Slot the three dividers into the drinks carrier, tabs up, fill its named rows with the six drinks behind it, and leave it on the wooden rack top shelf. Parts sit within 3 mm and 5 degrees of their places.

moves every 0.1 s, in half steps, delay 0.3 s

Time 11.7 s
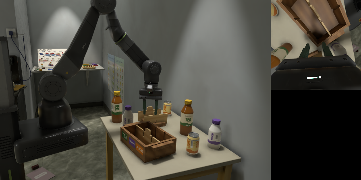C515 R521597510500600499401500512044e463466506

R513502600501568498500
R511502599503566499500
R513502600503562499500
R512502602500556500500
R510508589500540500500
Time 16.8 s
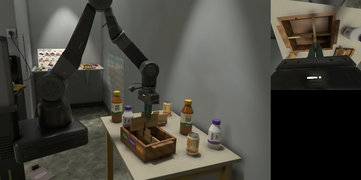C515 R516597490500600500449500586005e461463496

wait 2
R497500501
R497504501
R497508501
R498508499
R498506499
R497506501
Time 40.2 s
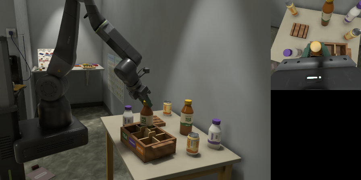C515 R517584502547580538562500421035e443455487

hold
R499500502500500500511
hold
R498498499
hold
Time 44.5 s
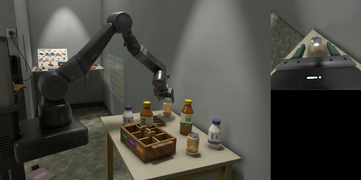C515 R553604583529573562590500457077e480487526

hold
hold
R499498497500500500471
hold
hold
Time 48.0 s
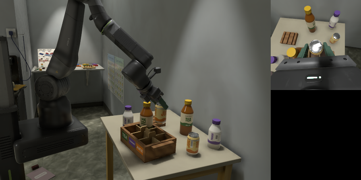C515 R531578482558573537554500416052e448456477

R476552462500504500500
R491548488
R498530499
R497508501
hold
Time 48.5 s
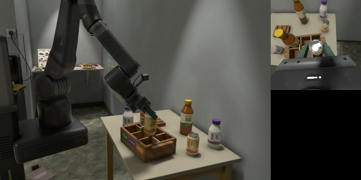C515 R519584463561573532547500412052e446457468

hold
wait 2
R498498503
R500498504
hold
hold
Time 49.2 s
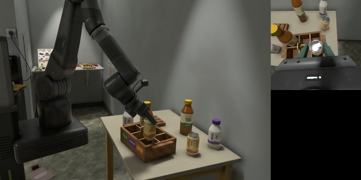C515 R519588463560573532547500412052e450459466

hold
R497510501
R496522500
R497528501
R497534501
R497546501
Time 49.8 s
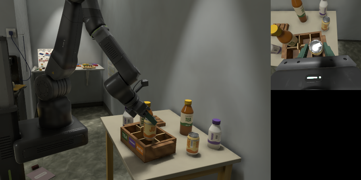C515 R519589463560573532547500412052e451459465

R497554501
R499548502
R499536502
R497524501
R497516501
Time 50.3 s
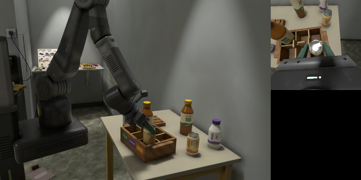C515 R519600463560573532547500412052e461467458

hold
R497500501
R497500501
hold
R499500502499500502511
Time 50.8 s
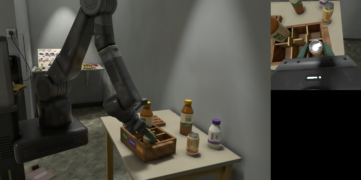C515 R519607463560573532547500412052e467471454

hold
hold
hold
hold
hold
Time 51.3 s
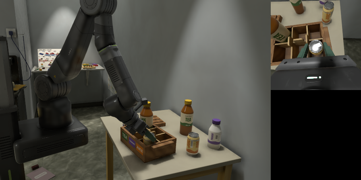C515 R519607463560573532547500412052e467471454

R499496502
R499478502
R503460502500500500514
R528460503
R558472504500502500500
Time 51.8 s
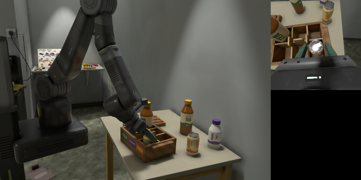C515 R519607463560573532547500412063e466471454

R579482505499504502500
R587488505498506503500
R591488507498506503500
R592488506498506503500
R589488506498506503500
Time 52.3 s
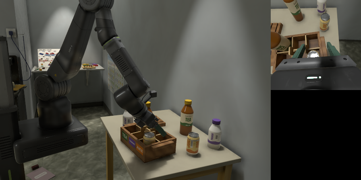C515 R530599463560574531546500411077e464467462

R585490506
R563502507497502501500
R540516507
R518512506
R503502499501502498500
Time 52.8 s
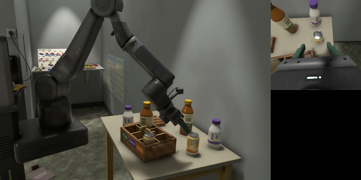C515 R555596465558576527542501409077e473472469

hold
hold
hold
hold
hold
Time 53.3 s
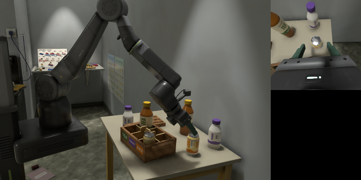C515 R560599466559577526541500409077e477475470

hold
R496498500
hold
R497498501
hold
R505506503
R515520506
R522530511
R525532513
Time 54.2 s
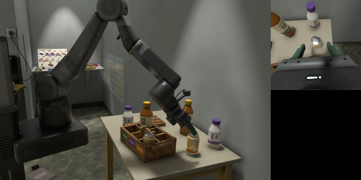C515 R560599466559576526541500409077e477475470

R523532512
R522528511
R514518508
hold
hold
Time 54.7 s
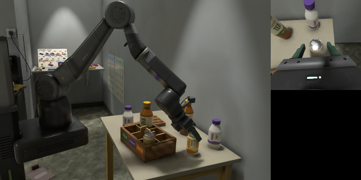C515 R567607468559577526541500409077e484482470

R497498501498500499471
hold
hold
hold
hold
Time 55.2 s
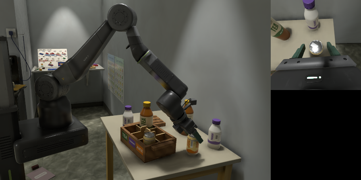C515 R568609469559577526541499409077e487484471

hold
R498494499
R498472499500500500494
R496444500
R487420502
R477406503
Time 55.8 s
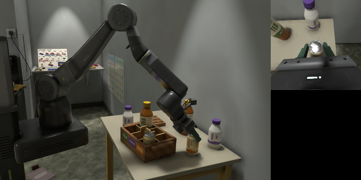C515 R568609469559577526541500409053e487484471

R455412506
R430430508
R412456508
R402476509
R402488509
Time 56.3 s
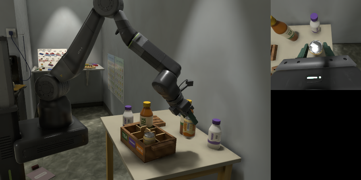C515 R561588470559577526541500409052e473471475

R409498509
R439518505
R472532504
R492526502
hold
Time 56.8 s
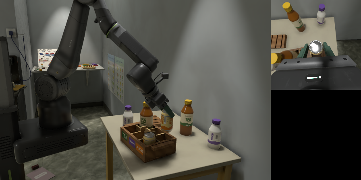C515 R537584472559576526540499409052e455460476

hold
hold
R497510501
R497526501
R497544501
R497556501
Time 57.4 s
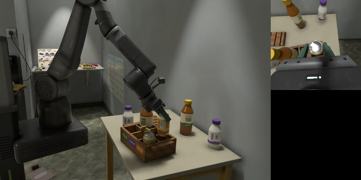C515 R535588472559577526541500409052e457461474

R497560501
R497556501
R497540501
R497522501
R497508501
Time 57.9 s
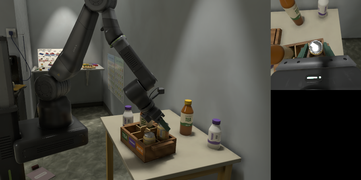C515 R535601472559577526541500409052e467468470

hold
hold
R497498501500500500511
hold
hold
hold
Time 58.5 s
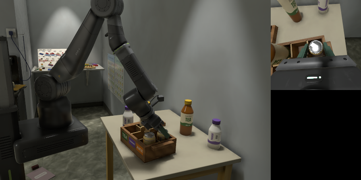C515 R535607472559577526541500409052e473472467

R499496502
R500476500
R502454501500500500496
R514438504
R534434506500498500500
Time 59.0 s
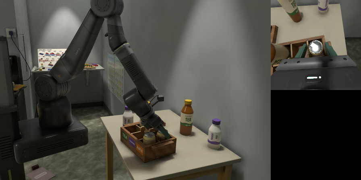C515 R535607472559577526541500409063e472472467

R562446509500496500500
R586464512500496500500
R595478512500494500500
R595480512
R595482512501496498500
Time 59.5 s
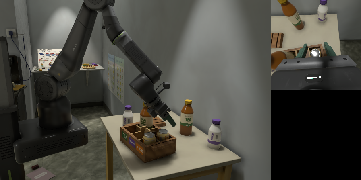C515 R543592473558577527542500409059e465465474

R597480513499494497500
R595480512
R591484512500496500500
R570498511
R544512508
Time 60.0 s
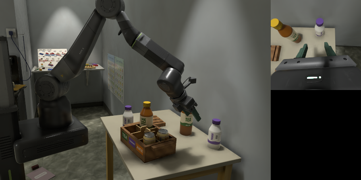C515 R570587476557577530547500412059e476473477

R519510504
R503502502
hold
hold
R514510511
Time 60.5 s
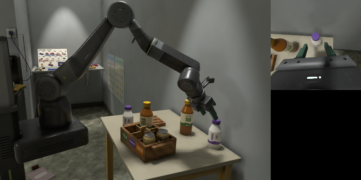C515 R587588479556577531549500413059e485481479

R533522522
R540530526
R536532521499500497500
R529532517
R521528515
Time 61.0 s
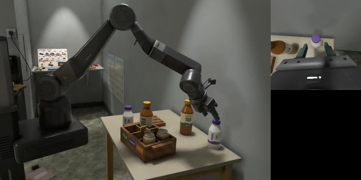C515 R590590481556577531549500413059e488484480

R511514509
hold
R498496499
R498498499500500500460
R497498501500500500460
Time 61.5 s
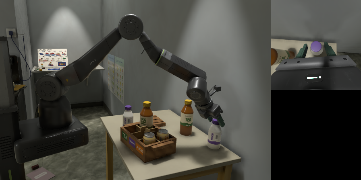C515 R598598486556576531549499413059e495492483

R497498501500500500460
hold
R497498501500500500460
hold
R497494501
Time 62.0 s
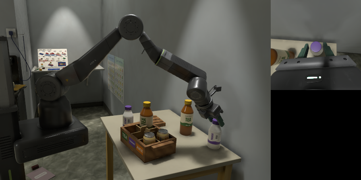C515 R598598486557576531549500413041e495492483

R496472500
R487446499
R461432500
R432434501
R411446501
R401460502500498500500
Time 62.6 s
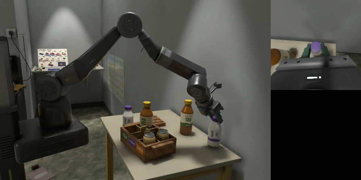C515 R597593485556577531549500413035e492489483

R400466504
R400466504
R400466501
R400466501
R398466503500498500500
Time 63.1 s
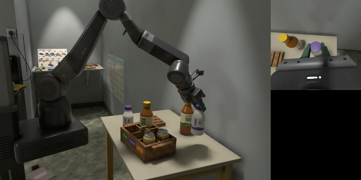C515 R574580486556576531549499413035e474471483

R398468503
R398468503
R401472502
R410496503500498500500
R425524502
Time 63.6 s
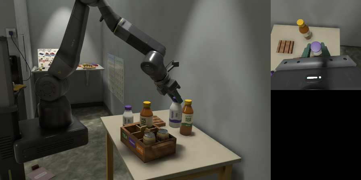C515 R547571486556576531550499413035e452458483

R455540501
R483542501
R497528501
hold
R497498501
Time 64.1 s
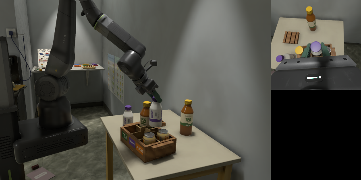C515 R526573487556576532550499414035e439453483

hold
R497500501
R498512499
R498526499
R500542500503500499500
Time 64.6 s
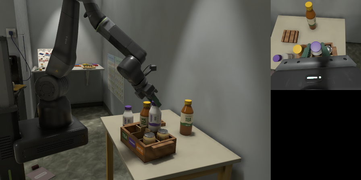C515 R526577487556577532550499414035e442454482

R499554502
R498560499
R497556501
R497540501
R496522500
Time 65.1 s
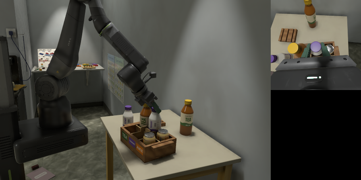C515 R526586486556576533550500414035e451458479

hold
R497500501
hold
hold
R499500502500500500511
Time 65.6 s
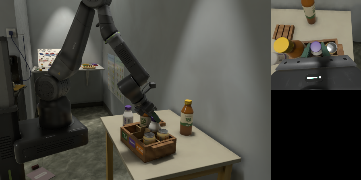C515 R526596486556576533550500414035e461463476

hold
hold
hold
R497494501
R497476501
R499454502498500499514
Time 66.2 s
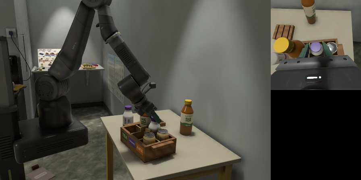C515 R526596486556576533550500414046e461463476

R505434508498498499500
R515424514500496500500
R537428529500490500500
R554440542500486500500
R569462552500486500500
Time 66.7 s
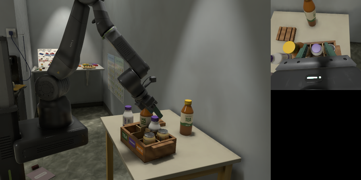C515 R527588487556576533551500414060e453459479

R576480557500488500500
R579490559500490500500
R579492559500490500500
R579494559501490498500
R574496555501490498500
